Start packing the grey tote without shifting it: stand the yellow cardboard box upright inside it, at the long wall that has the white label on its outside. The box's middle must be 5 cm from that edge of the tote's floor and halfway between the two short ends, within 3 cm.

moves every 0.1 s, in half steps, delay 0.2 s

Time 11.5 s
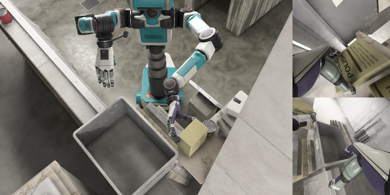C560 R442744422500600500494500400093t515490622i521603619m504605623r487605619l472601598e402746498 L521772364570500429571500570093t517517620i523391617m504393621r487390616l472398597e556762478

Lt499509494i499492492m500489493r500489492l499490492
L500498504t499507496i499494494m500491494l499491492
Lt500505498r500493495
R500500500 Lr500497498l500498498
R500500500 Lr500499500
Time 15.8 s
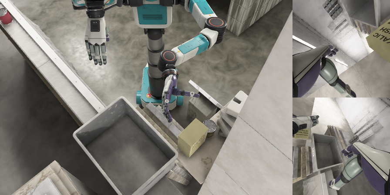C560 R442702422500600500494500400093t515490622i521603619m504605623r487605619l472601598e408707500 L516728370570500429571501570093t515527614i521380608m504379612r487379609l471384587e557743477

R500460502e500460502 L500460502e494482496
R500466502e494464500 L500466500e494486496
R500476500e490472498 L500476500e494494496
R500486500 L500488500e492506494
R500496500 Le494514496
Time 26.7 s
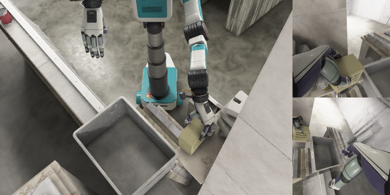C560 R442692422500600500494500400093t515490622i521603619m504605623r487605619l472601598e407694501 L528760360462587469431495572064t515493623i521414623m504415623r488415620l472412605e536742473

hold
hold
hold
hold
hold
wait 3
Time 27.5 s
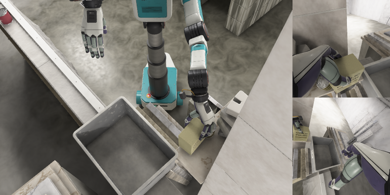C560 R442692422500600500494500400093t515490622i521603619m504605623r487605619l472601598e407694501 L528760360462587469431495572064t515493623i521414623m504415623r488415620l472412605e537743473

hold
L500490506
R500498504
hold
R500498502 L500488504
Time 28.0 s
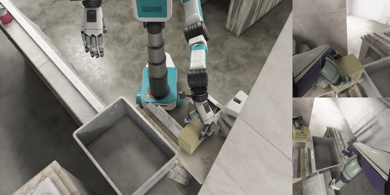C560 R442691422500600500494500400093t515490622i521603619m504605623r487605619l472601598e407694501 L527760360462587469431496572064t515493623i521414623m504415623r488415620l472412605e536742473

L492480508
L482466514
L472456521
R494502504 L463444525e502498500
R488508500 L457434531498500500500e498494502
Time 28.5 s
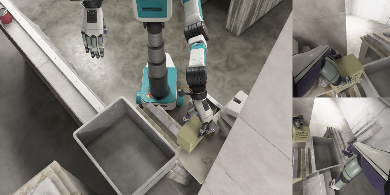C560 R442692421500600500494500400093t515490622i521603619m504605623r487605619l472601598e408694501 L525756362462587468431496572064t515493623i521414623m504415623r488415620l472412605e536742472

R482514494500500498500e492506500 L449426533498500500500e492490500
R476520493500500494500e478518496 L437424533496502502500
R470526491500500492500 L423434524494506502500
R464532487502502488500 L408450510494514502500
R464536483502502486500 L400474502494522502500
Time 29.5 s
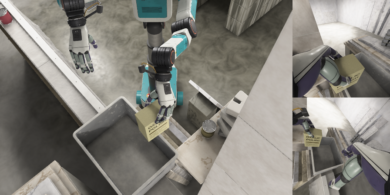C560 R429706414515599501493502400093t515490622i521603619m504605623r487605619l472601598e395705499 L484736369452583471450502587064t515493623i521414623m504415623r488415620l472412605e522736473

R476542483500500486500e476530497 L404522510492530502500e476496503
R476540483500502486500 L410532516494532502500e478502502
R480542482502502486500 L422546522498532502500t503450483m500517498r500507500l502501500e490518502
R482544482502500486500 L443564529502530500500e510528494
R486542482500500486500 L465576535506530498500e524540493
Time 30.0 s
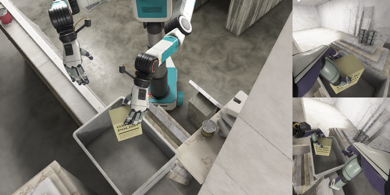C560 R422718409529596503493505400093t515490622i521603619m504605623r487605619l472601598e389713499 L456743372443580481478507597064t515493623i521414623m504415623r488415620l472412605e515735475

R486542480500502486500 L483586536508532496500l500499500e528548495
R486544478502502486500 L489592528508530496500e516550498
R484546478502502484500 L488588518508528498500e496536502
R486546480502502484500 L490580514508522498500e488520504
R488544482502500486500 L492570512506512498500l500502501e492514504
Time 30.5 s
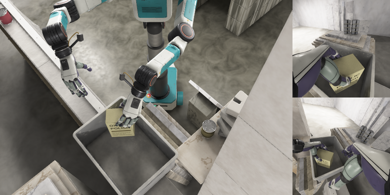C560 R419730402542591504493507401093t515490622i521603619m504605623r487605619l472601598e386722497 L448767381443582502505502600064t515493623i521414623m504415623r487415620l473411604e519746474

R492542482500500488500 L496560510e500518500
R500538484500500492500 L500550508502502500500e508520502
R500530486500500496500 L502538506e508518502
R500522492 L500526506e506514502
R500512498 L498514506e502508500
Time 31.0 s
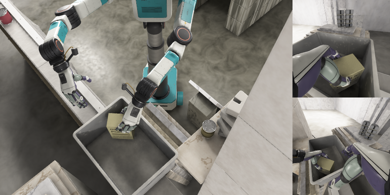C560 R416742397551586504494509401093t515490622i521603619m504605623r487605619l472601598e385730495 L446786383445583510514497599064t515493623i521414623m504415623r487415620l472411604e517752474

L500510504
R500498502 L500502502
hold
hold
hold
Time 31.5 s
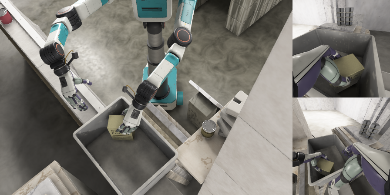C560 R416744396552585504494509401093t515490622i521603619m504605623r487605619l472601598e386731494 L446790383445583510514497599064t515493623i521414623m504415623r487415620l472412604e517755474

hold
hold
R500496504
hold
R500496504
Lt504450482l499502501
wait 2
L500494502
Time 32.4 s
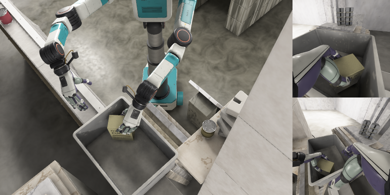C560 R416744396552585504494509401093t515490622i521603619m504605623r487605619l472601598e386731495 L446790383445583510514497599064t515493623i521414623m504415623r487415620l472412605e517755474

R500498502
R502498502
R502498502 L504494502i500527498l501502501
hold
hold
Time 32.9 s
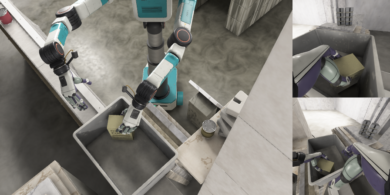C560 R416744396552585504494509401093t515490622i521603619m504605623r487605619l472601598e386731495 L446790383445583510514497599064t515493623i521414623m504414624r487415620l471412605e517755474

hold
R498498504 L498498502t503453485i499525498m501516497r500507500
Lt501478497i500511500m500507499r500503500l500501500
Lt499500500i501500500m500499500r500499500l500499500
Lt500501500i500499500
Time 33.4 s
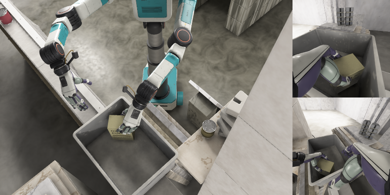C560 R416744396552585504494509401093t515490622i521603619m504605623r487605619l472601598e386731495 L446790383445583510514497599064t516493623i521414623m504415623r487415620l472412605e517755474

Li500499500m500499500r500499500
Lt500499500i500499500m500499500r500499500l500499500
Lt501500500i500498500m500498500r500497500l500498499
Lt500504499i500495499m500495500r500494500l500495498
Lt500507499i500493499m500492500r500491500l500493497
Lt500507499i500491498m500490500r500490500l500492496
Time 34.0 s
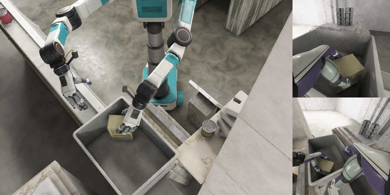C560 R416744396552585504494509401093t515490622i521603619m504605623r487605619l472601598e386731495 L446790383445583510514497599071t515497623i521410623m504412623r487412620l471410604e517755474

Lt500506499i500492498m500492499r500491500
Lt500503500i500496499r500495500
Lt500501500i500499500l501500500
Li500501500
hold
hold
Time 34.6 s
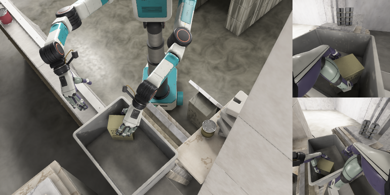C560 R416744396552585504494509401093t515490622i521603619m504605623r487605619l472601598e386731495 L446790383445583510514497599090t515505622i521400620m504400623r487400620l472401600e517755474

hold
L500498502
L500496502
L502490498
L504478494
L508460496e504472500
L512440500e516466498
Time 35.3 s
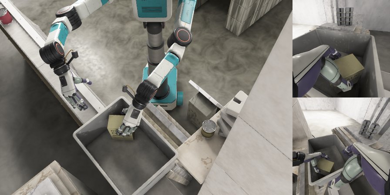C560 R416744396552585504494509401093t515490622i521603619m504605623r487605619l472601598e386731495 L446789383445583510514497599089t515505622i521401620m504400623r487400620l472402600e517754474

L520420502e518458496
R502498502 L526412505500500500500
R498500500 L536414509500498500500
R502502498 L548420517500496500500
R514510496 L569438530500494500500
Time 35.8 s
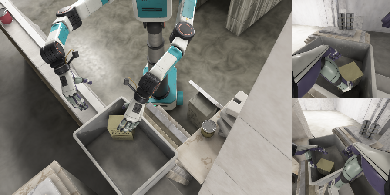C560 R416744396552585504494509401093t515490622i521603619m504605623r487605619l472601598e386732495 L450773383445583510514497599089t515505622i521401620m504400623r487400620l472402600e521745473

R526522489 L585454540500490500500
R538536481500498500500 L593468542500490500500
R543548477 L593474544500490500500
R551558475502496500500 L593480546502490500500
R553568475502496500500 L593482546502490500500
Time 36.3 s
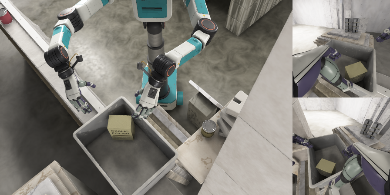C560 R421749393552585505494509401093t515490622i521603619m504605623r487605619l472601598e388734493 L469757390445583505506498600089t515505622i521401620m504400623r487400620l472402600e548741474

R553572475500496500500 L593484546502490500500
R545574477500496500500 L589486544502490500500
R536566483 L577488540502492500500
R526554489500498498500 L565492533500496500500
R518542494 L549494523500498500500
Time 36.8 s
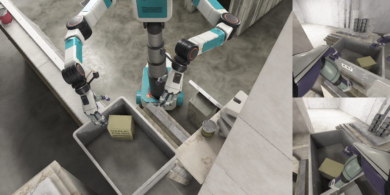C560 R435767386552585508498510401093t515490622i521603619m504605623r487605619l472601598e398742486 L494752402444583499496498600089t515505622i521401620m504400623r487400620l472402600e574743483

R512530496 L532496515
R506514498 L514498510
hold
hold
R500498500
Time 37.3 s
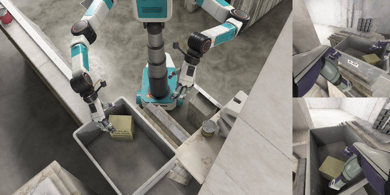C560 R439778384552585509499511401093t515490622i521603619m504605623r487605619l472601598e401747485 L506751407444583498493498600089t515505622i521401620m504400623r487400620l472402600e583744489

hold
R502498500
hold
hold
R498498502
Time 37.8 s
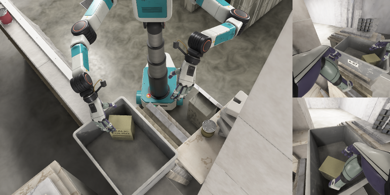C560 R439778384552585509499510401093t515490622i521603619m504605623r487605619l472602598e401747485 L506751407444583498493498600089t515505622i521401620m504400623r487400620l472402600e583744489

hold
L498500500
hold
hold
hold
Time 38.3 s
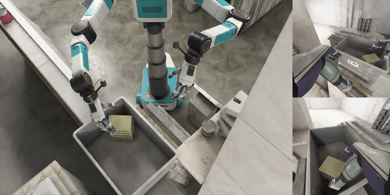C560 R439778384552585509499510401093t515490622i521603619m504605623r487605619l472601598e401747485 L506751407444583498493498600089t515505622i521401620m504400623r487400620l472402600e583744489

R504516500500498500500
R510536498
R516550498500498500500
R518552498
R516544502
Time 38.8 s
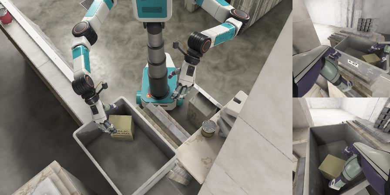C560 R440783384552585509500511401093t515490622i521603619m504605623r487605619l472601598e402749485 L506751407444583498493498600089t515505622i521401620m504400623r487400620l472402600e583744489

R512532502
R508520502
R504510500
hold
hold
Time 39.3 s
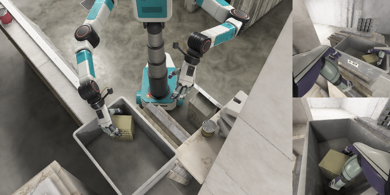C560 R444792384552585509501510401093t515490622i521603619m504605623r487605619l472601598e403754484 L506751407444583498493498600089t515505622i521401620m504400623r487400620l472402600e583744489

hold
hold
Rt500502500i500499501m500498500r500498500l500499501
Rt500505500i500496501m500495500r500495500l500497502
R500500502m500495500 L500500500
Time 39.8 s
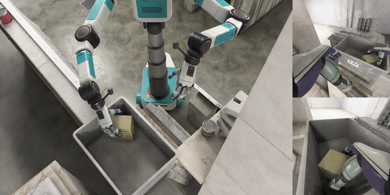C560 R444793384552585509501510401093t515490622i521603619m504605623r487605619l472601598e404754484 L506751407444583498493498600089t515505622i521401620m504400623r487400620l472402600e583744489

R498500500t500504500i500497501m500495500r500496500l500497502 L498500498
R498500500t500504500m500495500r500496500l500496502
Rt500505500m500495500r500495500
Rt500505500i500497501m500495500r500496500l500497502
Rt500505500i500496501m500495500r500496500l501497501
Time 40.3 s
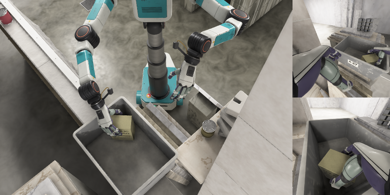C560 R444793384552585509501510401086t515497622i521599620m504597623r488598620l472596601e404754484 L506751407444583498493498600089t515505622i521401620m504400623r487400620l472402600e583744489

Rt500504500i500496501m500495500r500496500l501497501 L502500502
Rt500504500i500496501m500495500r500496500
Rt500503500m500495500r500496500l500501500
Rt500503500i500497501m500495500r500496500l500501500
Rt500503500i500496501m499500500r500496500l500499500
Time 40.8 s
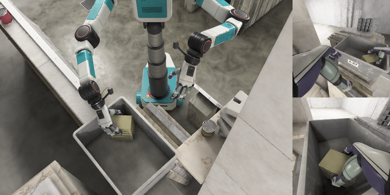C560 R444793384552585509501510401073t515504622i521594622m504590623r488591620l472592603e404754484 L506751407444583498493498600089t515505622i521401620m504400623r487400620l472402600e583744489

Rt500498500i500495501m500501500r500496500l500497501
Rt499500500i500499500m500499500r500496500l500497501 L500498502
Rt501519499i500491501m500494500r500498500l500495502
Rt502538493i499481501m500488499r500495500l500495502
Rt504549486i499473500m500484498r500493500l500502500
Rr500492500l500499500
R502492500t504550484i500473499m501484497l501497501
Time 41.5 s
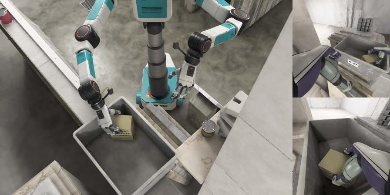C560 R444793384552585509501510401066t516507622i521588623m504587623r488587620l472589604e404754484 L506751407444583498493498600089t515505622i521401620m504400623r487400620l472402600e583744489

R502486500l501498501
R502480500l501501500
R500474502t503551483l500499500
R498472502
R496472502
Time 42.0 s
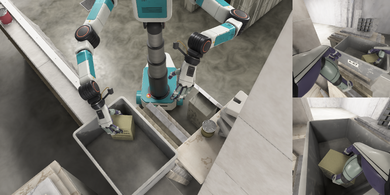C560 R444791384552585510501511401065t516507623i521587623m504586623r487586620l472589604e404754484 L506751407444583498493498600089t515505622i521401620m504400623r487400620l472402600e583744489

R498478502l500502499
R500488502
Rl500504499
Ri499474499l500504499
R500492502
R508492496500506500500l500499500
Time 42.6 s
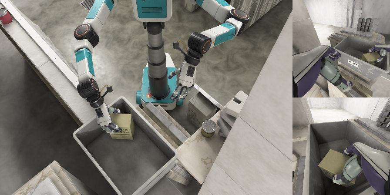C560 R444788384552585509501510401065t514507623i521587623m504587623r487586620l472590604e403752484 L506751407444583498493498600089t515505622i521401620m504400623r487400620l472402600e583744489

R516490490500512500500
R522490488498518500500
R522490488498526500500l500503499
R522490490500530500500
R522488490500532500500
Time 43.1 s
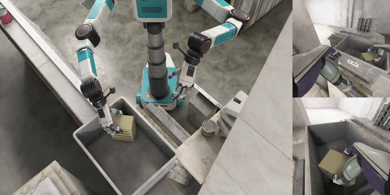C560 R447788381553585505493510401065t514507623i520587623m504587623r487586620l472591603e405751484 L506751407444583498493498600089t515505622i521401620m504400623r487400620l472402600e583744489

R526488487498534502500
R526490483500534502500t505550483l500499501 L502498502
R528490483500534500500 L502498500
R528492485500534500500 L500498502
R524492485500534500500l500498501
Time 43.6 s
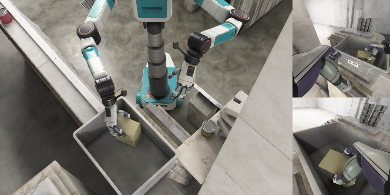C560 R453787376551585489463510408065t514507623i520587623m504587623r487586620l472594602e408748482 L506751407444583498493498600089t515505622i521401620m504400623r487400620l472402600e583744489

R524492485500534500500
R526496483500532500500
R528502483498528500500r501492500l500498501
R524508487498518500500
R518516492
